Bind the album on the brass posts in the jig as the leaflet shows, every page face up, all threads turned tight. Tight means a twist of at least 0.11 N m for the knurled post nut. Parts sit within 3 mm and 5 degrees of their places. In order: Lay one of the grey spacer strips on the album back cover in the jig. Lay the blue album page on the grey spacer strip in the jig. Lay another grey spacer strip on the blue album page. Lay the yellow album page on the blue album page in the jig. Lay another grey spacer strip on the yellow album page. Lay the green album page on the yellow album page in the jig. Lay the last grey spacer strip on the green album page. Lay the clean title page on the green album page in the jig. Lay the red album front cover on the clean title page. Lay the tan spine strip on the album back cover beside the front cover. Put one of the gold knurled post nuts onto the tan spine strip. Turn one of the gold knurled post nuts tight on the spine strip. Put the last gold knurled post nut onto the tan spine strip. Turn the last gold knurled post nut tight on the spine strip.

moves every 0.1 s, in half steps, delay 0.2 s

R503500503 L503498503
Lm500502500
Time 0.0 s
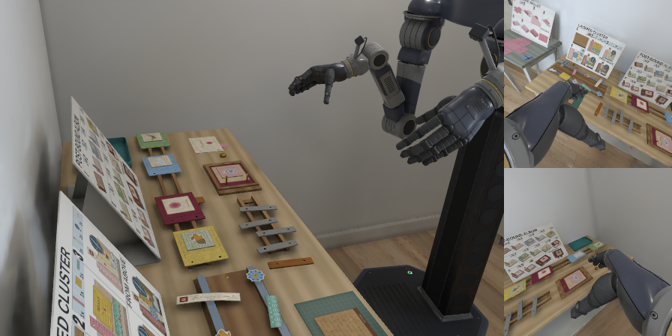C526 R548593579452564440416487553096t515488623i521606624m504606625r487607622l472604602e635628620 L582573455444568548551482584096t515512623i521394624m504394625r487393622l472396602e666601462

R501498502 Li498500500m500519499r500511501l500502501
Li496500500m500544485r500542494l502524507
Li495500500m502556462r502564467l506554496
Lm502543456r503553448l507562468
Li498500500m502519468r502525453l504539454
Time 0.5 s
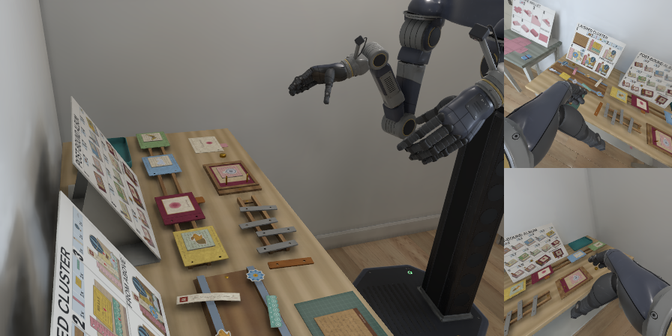C526 R548593579453564440416487553096t515488623i521606624m504606625r487607622l472604602e635628619 L582573455444568548551482584081t515512623i518394624m504437611r488435615l474421609e666601462

Lm501505486r501504475l502513462
Lm500501494l500499484
Lm500500495r500499497l501500495
Lr500500498
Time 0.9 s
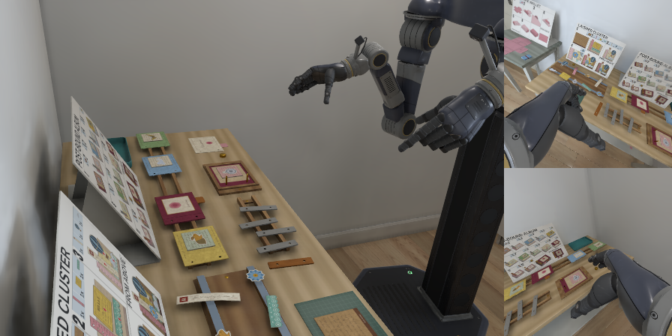C526 R548593579453564440416487553096t515488623i521606624m504606625r487607622l472604602e635628619 L582573455444568548551482584072t515512623i516395624m506457578r490460568l478461562e666601462

R500500500500498500500 Lr500500499l500500498
R496498493501494502500 Ll500500499
R492498485504490502500
R493498480506486500500
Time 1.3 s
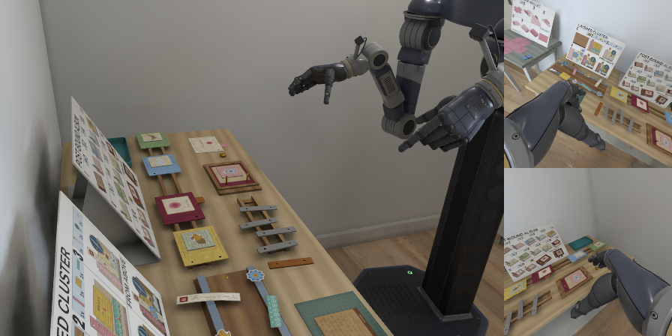C526 R548593578454565439415487551096t515488623i521606624m504606625r487607622l472604602e634628619 L582573455444568548551482584072t515512623i516395624m506456574r490460566l478461560e666601462

R489496475507480502500e472498495
R485492471510476505500e465496499
R482492470512474505500e462494499
R481490469514472507500e457492500
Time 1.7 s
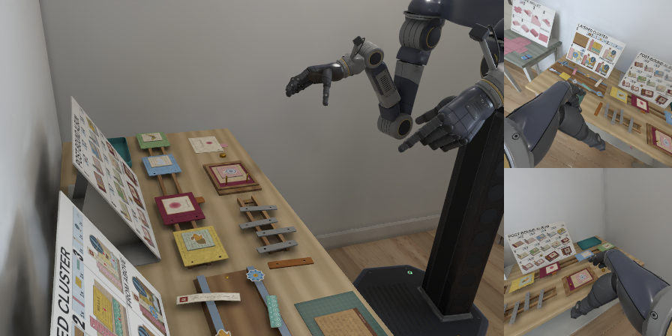C526 R546593573460567438410484540096t515488623i521606624m504606625r487607622l472604602e631628618 L582573455444568548551482584072t515512623i516395624m506456574r490460566l478461560e666601462

R479488470516470510500e453490504
R476486473519468513500e448488511
R473488478522466516500e445486519
R471492488524464516500e443484529
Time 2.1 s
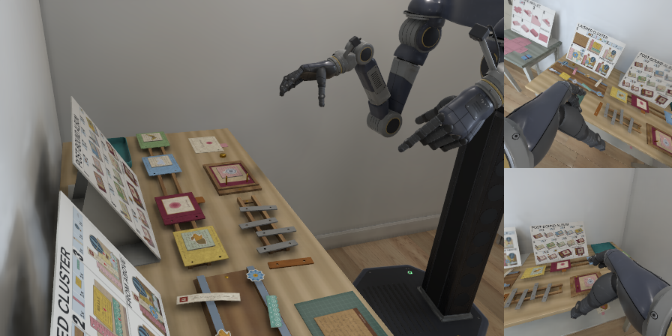C526 R541591566470572438405475517096t515488623i521606624m504606625r487607622l472604602e621626618 L582573455444568548551482584072t515512623i516395624m506456574r490460566l478461560e666601462

R470496499527464516500e443478539
R468500509530464516500e447474549
R467506520532466515500e449470557
R468514533533466514500e456468568
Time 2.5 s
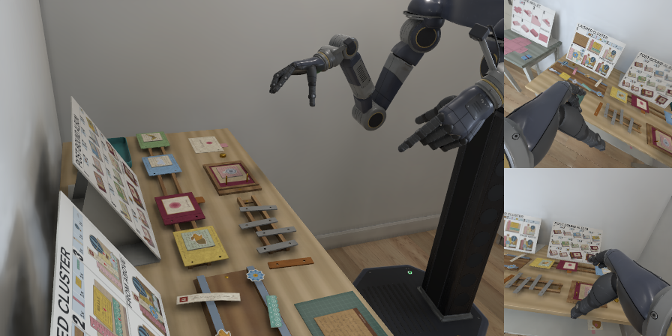C526 R534590564477582448409463480096t515488623i521606624m504606625r487607622l472604602e606620627 L582573455444568548551482584072t515512623i516395624m506456574r490460566l478461560e666601462

R468522549535468512500e465466576
R470530563533470511500e476464582
R472536575532474506500e484462585
R476540588531476502500e494458587
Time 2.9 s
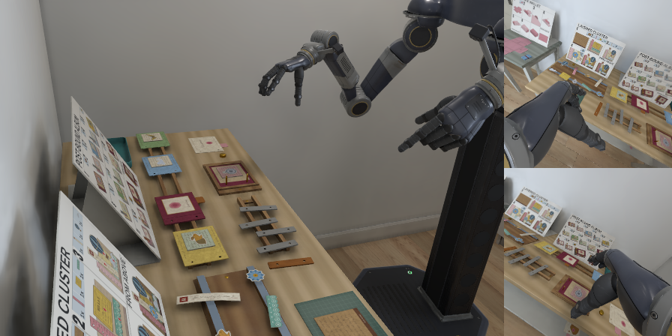C526 R527595572480591463420463453096t515488623i521606624m504606625r487607622l472604602e599615638 L582573455444568548551482584072t515512623i516395624m506456574r490460566l478461560e666601462

R481542596528478499500e504456587
R486544605524482497500e515456585
R492544610523486496500e524456580
R499542612519488494500e529456573
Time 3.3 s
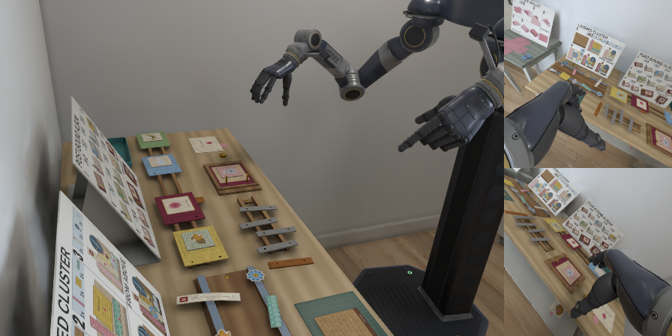C526 R522606595484597483432477431096t515488623i521606624m504606625r487607622l472604602e599604662 L582573455444568548551482584072t515512623i516395624m506456574r490460566l478461560e666601462

R505538610516490494500e532458565
R508534604515494492500e533462556
R513530597512496492500e532464549
R517526586508498493500e534468542
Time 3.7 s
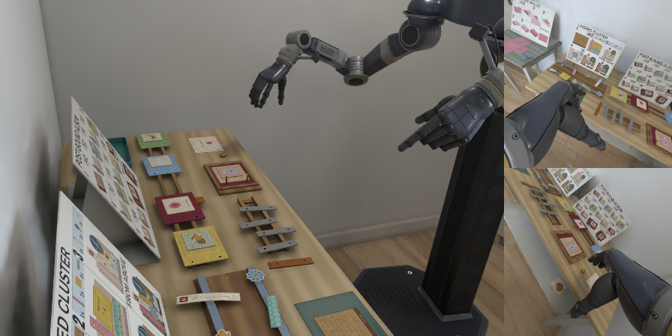C526 R522614619489599495436489424096t515488623i521606624m504606625r487607622l472604602e606595676 L582573455444568548551482584072t515512623i516395624m506456574r490460566l478461560e666601462

R518522575506500495500e532472533
R517518562505500493500e525476526
R512512548e519482518
R509506532503500497500e512490511
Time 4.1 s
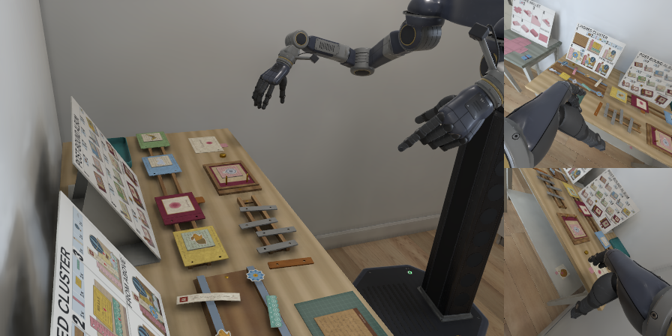C526 R525619635493600499437495423096t515488623i521606624m504606625r487607622l472604602e612590683 L582573455444568548551482584072t515512623i516395624m506456574r490460566l478461560e666601462

R506504516e505494506
hold
hold
hold
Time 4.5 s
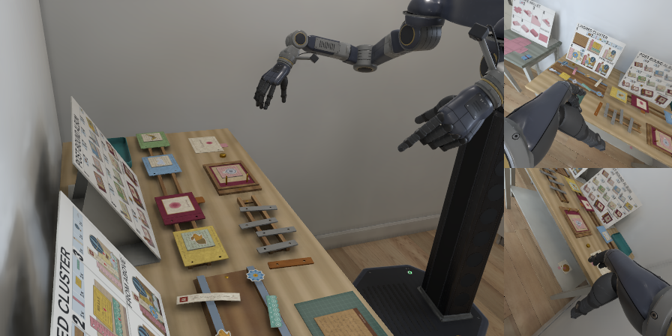C526 R527621640495600501436498423096t515488623i521606624m504606625r487607622l472604602e615587686 L582573455444568548551482584072t515512623i516395624m506456574r490460566l478461560e666601462

hold
hold
R504496499
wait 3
L499504508496506498500t500494502i499506502
